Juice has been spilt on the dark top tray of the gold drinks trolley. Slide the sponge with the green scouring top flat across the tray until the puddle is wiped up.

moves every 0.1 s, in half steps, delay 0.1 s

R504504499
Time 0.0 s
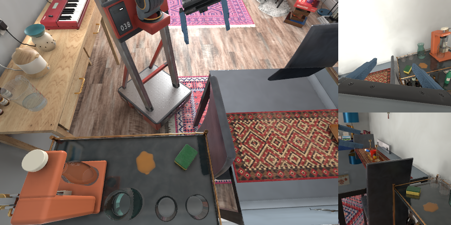C561 R529585370509529405410543505128e462504493

R501504497
R500506494501500502500
R498512488501500504500
R496518482505498507500
R491524476508498510500
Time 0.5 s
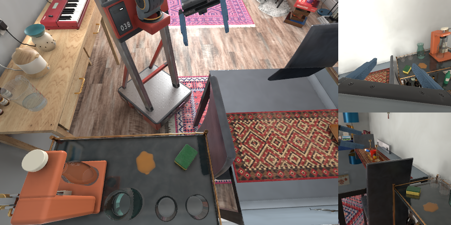C561 R528587368508530405409541505128e463504492

R487528471509498514500
R485536463511498517500
R481542458513496519500
R478548451518494519500
R473554444518494521500
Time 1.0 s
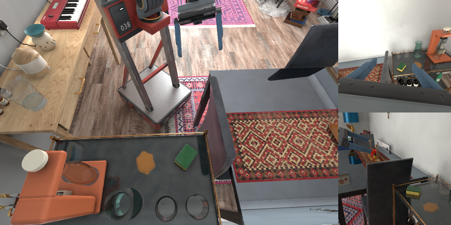C561 R523595359506541409404527506128e469503487

R473560437520492520500
R472562436520488520500
R470562434519484518500
R469564432521484518500
R471564432521482516500
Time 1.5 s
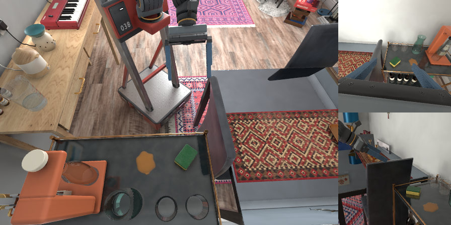C561 R515611341507558419400508498128e478503472

R474564433518480515500
R476558439515480512500
R485546448513480506500
R487538458511482507500
R489534470508484505500
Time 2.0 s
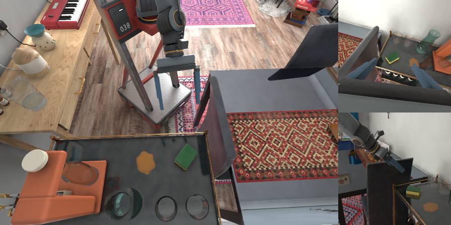C561 R508627323514571431402500479128e481508452

R494526479506486504500
R498522482503486503500
R499526473503486501500
R497538463504484501500
R494560447507476502500
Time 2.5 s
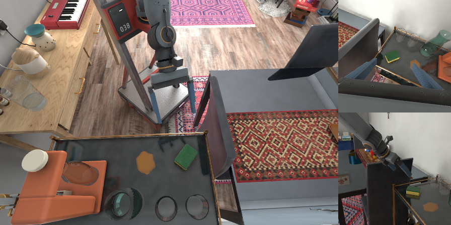C561 R506634316521575437406498465128e480512441

R495576434507468502500
R499578432506466500500
R506572440504466501500
R512562455502468499500
R517550470499472498500
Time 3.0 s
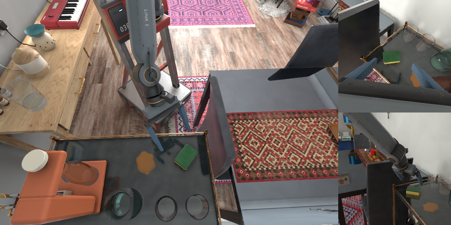C561 R505654299537579451421500439128e477526416

R522536486497476497500
R524536485497478497500
R521536486497480499500
R516528490499486498500
R514514497499492498500
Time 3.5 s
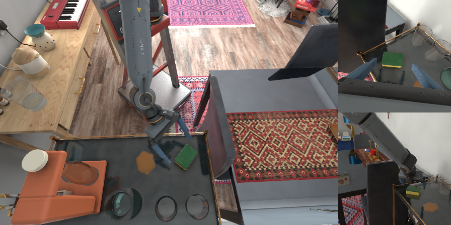C561 R510664293549577459436500423128e475537404

R509510497497494499500
hold
R503504501500500500500
hold
hold
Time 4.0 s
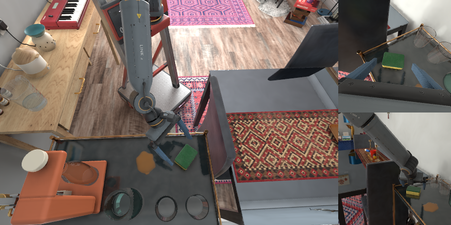C561 R511665293551577461439500421128e475540402

hold
hold
R503502503
hold
R503502503
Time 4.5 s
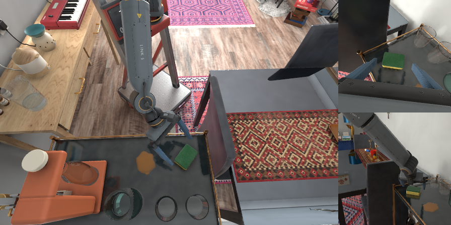C561 R511665293551577461438500421128e475540402

hold
hold
R504506501
R508508499
R511514496
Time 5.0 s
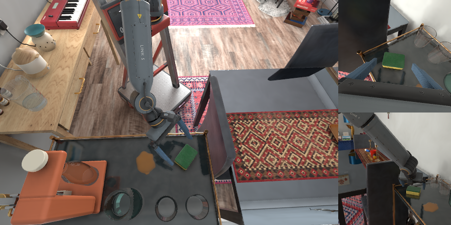C561 R511666293551577461438500421128e475540402

R512518493
R516524492
R520530491
R524534489
R521530488
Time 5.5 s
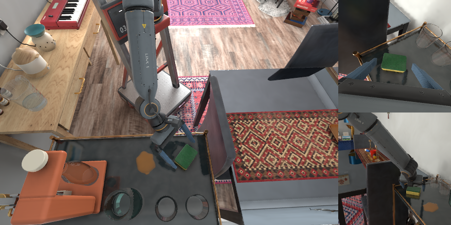C561 R515672290551577461439500421128e477545398

R518526491
R514522493500502500460
R511516496500500500460
R508510499500500500460
R504504501498500501460
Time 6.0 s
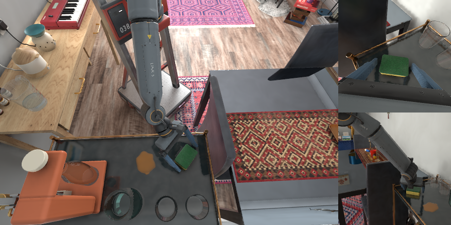C561 R519677288551577461438500421113e479550395

R503502501498500501477
R501502502500500500500
R501504502500500500497
hold
hold
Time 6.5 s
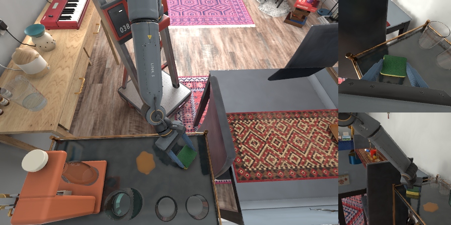C561 R519677288551576460438500421079e479550395

hold
hold
hold
R495502504500502500500
R487502505500504500500
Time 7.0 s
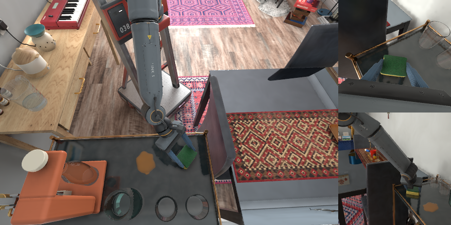C561 R519678288551576460438500421079e479550395

R474504503500508500500
R463506503501512502500
R449506506501514502500
R439506509500514500500
R433504509500514500500
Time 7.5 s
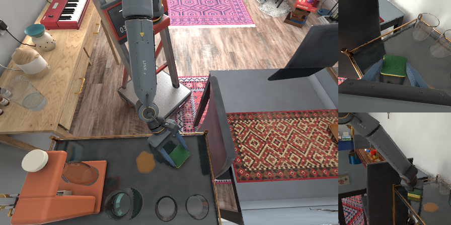C561 R509678289547577456431500428079e476548396

R432504507501512502500
R431504508499510503500
R429504509498508501500
R431504508500506500500
R430504506
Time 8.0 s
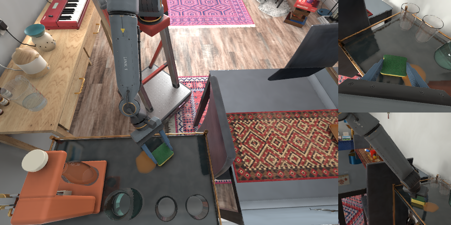C561 R490678290542576451424500435079e468545398

R431504504501502502500
R430504502501502502500
R438504499
R447504494
R461504486
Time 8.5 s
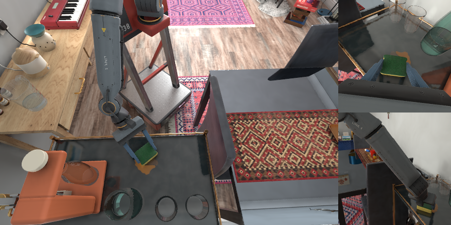C561 R472678290541577451423500436079e458546399

R475504479
R492504471
R507504466
R520504461
R530504459
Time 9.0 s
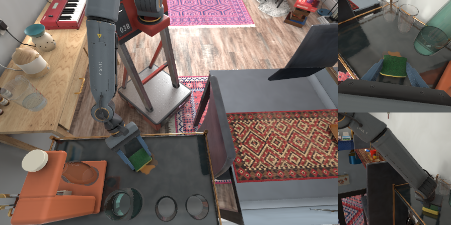C561 R468678283541577451423500436079e455550396

R542504468
R552502479
R561504493
R569504503
R574504511
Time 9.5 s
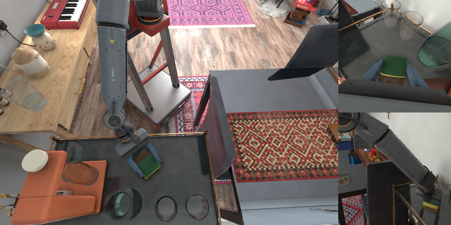C561 R480678277541577451423500436079e461553393

R576504515
R575502520500496500500
R574504522500494500500
R575504524499490498500
R575504524499488498500
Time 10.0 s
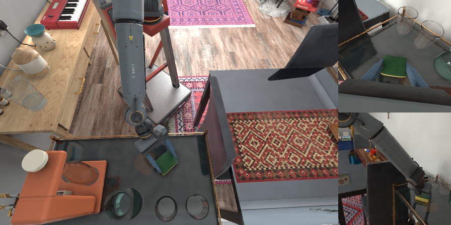C561 R499678281542577452425500434079e471550394

R572504523500486500500
R568502522500484500500
R559500521500484500500
R548498516502484499500
R534500511502488499500
